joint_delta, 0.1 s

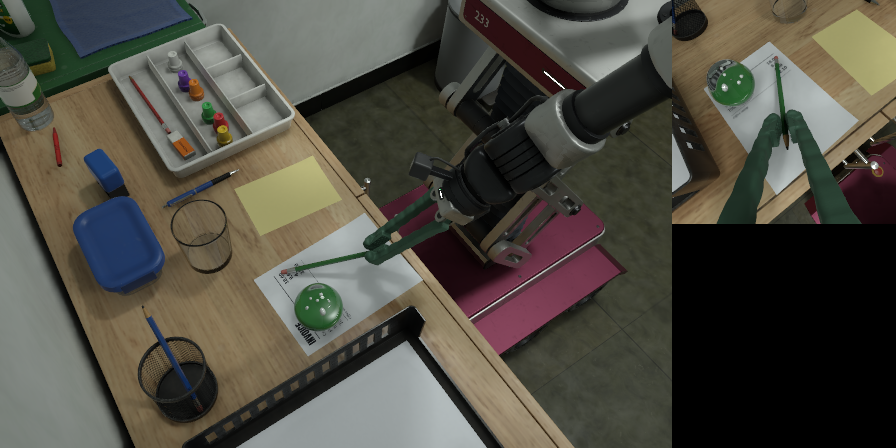R joints -64 63 -34 126 36 -17 43, 497 146 57, 56 -30 -77, -46 -89 1, 5. Torso joints 291. Camera 785 486 799, -29 -46 -84, -84 54 0

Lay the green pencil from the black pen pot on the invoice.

R506526522490506484511495
